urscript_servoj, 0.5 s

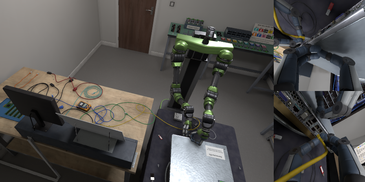R joints -21 28 85 -2 -66 44, 800 -21 910, 98 -12 -17, 9 -51 86, 2, tips 0 -7 142, 12 10 145, -12 16 147. L joints -12 63 43 -13 -70 -113, 853 24 940, 20 -44 -87, 73 66 -17, 0, tips 0 4 128, 12 -4 128, -12 -5 130. Torso joints 480. Base. Camera 1595 -358 2107, -70 -12 -70, -24 97 8
servoj([-0.3621, 0.4932, 1.4833, -0.0298, -1.1535, 0.7658]) # right
rq_move(250) # right
set_thumb([0.000, -0.007, 0.142]) # right
set_index([0.012, 0.010, 0.145]) # right
set_middle([-0.012, 0.016, 0.147]) # right
servoj([-0.2097, 1.1058, 0.7557, -0.2277, -1.2233, -1.9741]) # left
rq_move(255) # left
set_thumb([0.000, 0.004, 0.128]) # left
set_index([0.012, -0.004, 0.128]) # left
set_middle([-0.012, -0.005, 0.130]) # left
set_torso([0.480])
set_base([0.000, 0.000, 0.0000])

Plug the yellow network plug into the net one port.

servoj([-0.4681, 0.5412, 1.3513, -0.3854, -1.0718, 1.1454]) # right
rq_move(255) # right
set_thumb([0.000, 0.007, 0.135]) # right
set_index([0.012, -0.010, 0.137]) # right
servoj([-0.2084, 1.1014, 0.7467, -0.2255, -1.2128, -1.9731]) # left
set_thumb([0.000, 0.003, 0.128]) # left
set_index([0.012, -0.004, 0.130]) # left
set_middle([-0.012, -0.004, 0.130]) # left
set_base([0.000, 0.000, 0.0002])
